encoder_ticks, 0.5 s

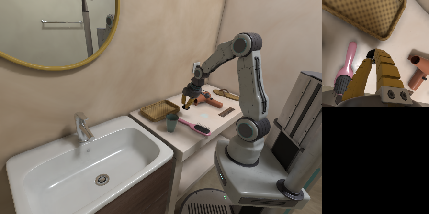R joints 55 18 121 23 -54, 295 -339 945, 18 -26 -95, -4 -97 25, 17. Torso joints 446. Camera 465 612 1446, -1 -87 -49, -100 -3 7
2676,2253,3425,2307,1431,17,446

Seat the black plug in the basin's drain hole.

2495,2307,3349,2258,1437,4,446
